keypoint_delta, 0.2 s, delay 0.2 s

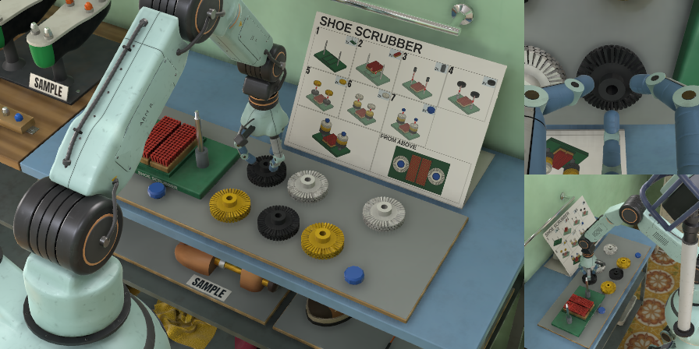R -37 1214 1374, 0 100 1, -48 -1 88, 41, tips 0 -29 147, 25 14 146, -25 14 147. Base. Camera 1274, -3 68 74, 100 4 0

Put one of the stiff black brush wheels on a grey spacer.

R500514500493501513506501489t500508500i494497500m507496500 B500500500
